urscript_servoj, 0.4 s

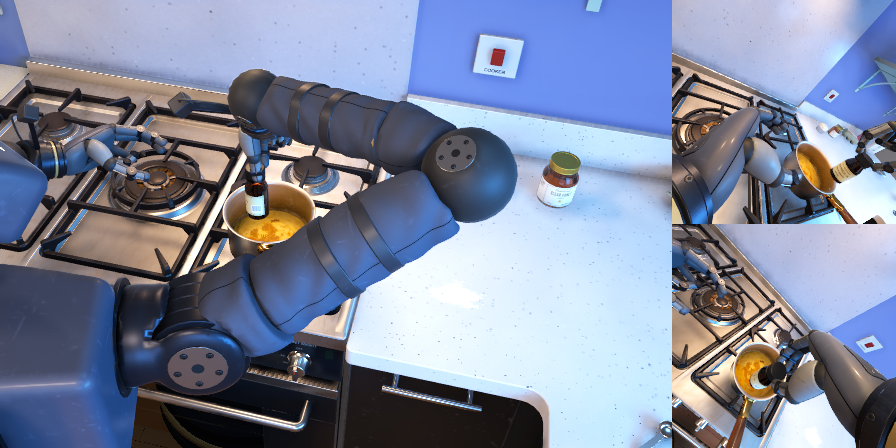R joints -9 121 22 131 86 -58 65, 445 -292 249, 0 0 -100, 100 -10 0, 22, tips 15 27 124, 23 66 126, 6 62 125, -10 42 56, -22 41 51. L joints 68 31 -77 103 -118 19 -89, 531 -113 199, -22 -93 -30, -97 23 0, 68, tips 15 -6 124, 23 -88 126, 6 -89 125, -10 -41 66, -21 -39 59. Torso joints 736. Camera -414 -303 952, 71 -10 -69, -9 -99 4
servoj([-0.1625, 2.1198, 0.3852, 2.2852, 1.5071, -1.0136, 1.1387]) # right
rq_move(198) # right
set_thumb([0.015, 0.027, 0.124]) # right
set_index([0.023, 0.066, 0.126]) # right
set_middle([0.006, 0.062, 0.125]) # right
set_ring([-0.010, 0.042, 0.056]) # right
set_little([-0.022, 0.041, 0.051]) # right
servoj([1.1948, 0.5426, -1.3515, 1.7905, -2.0676, 0.3343, -1.5594]) # left
rq_move(75) # left
set_thumb([0.015, -0.006, 0.124]) # left
set_index([0.023, -0.088, 0.126]) # left
set_middle([0.006, -0.089, 0.125]) # left
set_ring([-0.010, -0.041, 0.066]) # left
set_little([-0.021, -0.039, 0.059]) # left
set_torso([0.736])

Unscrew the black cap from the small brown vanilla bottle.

servoj([-0.5076, 2.3866, 0.6931, 2.1584, 1.4940, -0.9976, 1.3945]) # right
rq_move(238) # right
set_thumb([0.017, 0.047, 0.118]) # right
set_index([0.022, 0.055, 0.122]) # right
set_middle([0.006, 0.055, 0.122]) # right
set_ring([-0.010, 0.042, 0.057]) # right
set_little([-0.021, 0.041, 0.051]) # right
servoj([1.1653, 0.5329, -1.3822, 1.7490, -2.0071, 0.2132, -1.6154]) # left
rq_move(76) # left
set_little([-0.021, -0.039, 0.060]) # left
